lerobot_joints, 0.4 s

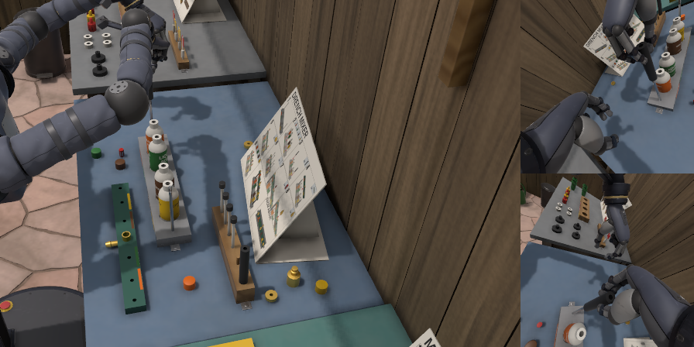R joints 107 -8 -88 72 -87 60 -155, 478 246 278, -3 2 -100, 50 87 0, 12, tips 15 29 125, 25 56 126, 6 56 125, -10 43 56, -22 42 51. L joints 55 72 -28 95 96 -85 -21, 509 405 251, -1 0 -100, -77 64 0, 35, tips 15 -22 124, 24 -72 126, 6 -72 125, -10 -40 66, -21 -39 60. Torso joints 667. Base. Camera 315 -1221 1129, 26 72 -64, 96 -29 5
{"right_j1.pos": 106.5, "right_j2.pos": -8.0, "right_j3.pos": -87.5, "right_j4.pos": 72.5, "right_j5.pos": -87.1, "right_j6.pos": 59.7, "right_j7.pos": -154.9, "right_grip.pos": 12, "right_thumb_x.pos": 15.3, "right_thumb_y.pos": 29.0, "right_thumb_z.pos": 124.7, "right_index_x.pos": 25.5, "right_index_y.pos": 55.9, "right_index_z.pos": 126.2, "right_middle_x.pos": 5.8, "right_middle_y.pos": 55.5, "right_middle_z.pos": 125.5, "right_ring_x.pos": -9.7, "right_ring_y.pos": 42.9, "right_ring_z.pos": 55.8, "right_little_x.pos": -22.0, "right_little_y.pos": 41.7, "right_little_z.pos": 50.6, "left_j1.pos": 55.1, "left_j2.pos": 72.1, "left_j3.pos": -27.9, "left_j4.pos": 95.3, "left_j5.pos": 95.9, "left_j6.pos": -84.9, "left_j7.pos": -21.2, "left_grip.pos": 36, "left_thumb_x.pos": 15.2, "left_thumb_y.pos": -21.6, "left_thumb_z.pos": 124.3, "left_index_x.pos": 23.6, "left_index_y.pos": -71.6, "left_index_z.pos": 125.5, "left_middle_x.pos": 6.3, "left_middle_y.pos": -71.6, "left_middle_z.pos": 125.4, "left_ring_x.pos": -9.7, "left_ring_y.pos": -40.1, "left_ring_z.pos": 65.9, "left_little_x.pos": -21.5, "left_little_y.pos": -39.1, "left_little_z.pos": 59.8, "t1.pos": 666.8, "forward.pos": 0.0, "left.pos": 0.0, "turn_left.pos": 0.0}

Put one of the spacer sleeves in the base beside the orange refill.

{"right_j1.pos": 105.6, "right_j2.pos": -8.0, "right_j3.pos": -88.3, "right_j4.pos": 73.1, "right_j5.pos": -88.1, "right_j6.pos": 58.8, "right_j7.pos": -154.3, "right_grip.pos": 0, "right_thumb_x.pos": 18.0, "right_thumb_y.pos": 50.7, "right_thumb_z.pos": 117.7, "right_index_x.pos": 21.0, "right_index_y.pos": 42.8, "right_index_z.pos": 121.3, "right_middle_x.pos": 6.1, "right_middle_y.pos": 46.7, "right_middle_z.pos": 121.3, "right_ring_x.pos": -9.8, "right_ring_y.pos": 43.1, "right_ring_z.pos": 55.7, "right_little_x.pos": -21.7, "right_little_y.pos": 41.8, "right_little_z.pos": 50.5, "left_j1.pos": 55.1, "left_j2.pos": 72.1, "left_j3.pos": -27.9, "left_j4.pos": 95.3, "left_j5.pos": 95.9, "left_j6.pos": -85.0, "left_j7.pos": -21.2, "left_grip.pos": 36, "left_thumb_x.pos": 15.1, "left_thumb_y.pos": -21.7, "left_thumb_z.pos": 124.3, "left_index_x.pos": 24.1, "left_index_y.pos": -72.1, "left_index_z.pos": 125.3, "left_middle_x.pos": 6.3, "left_middle_y.pos": -71.7, "left_middle_z.pos": 125.3, "left_ring_x.pos": -9.8, "left_ring_y.pos": -40.1, "left_ring_z.pos": 66.0, "left_little_x.pos": -21.4, "left_little_y.pos": -39.6, "left_little_z.pos": 59.0, "t1.pos": 666.8, "forward.pos": 0.0, "left.pos": 0.0, "turn_left.pos": 0.0}
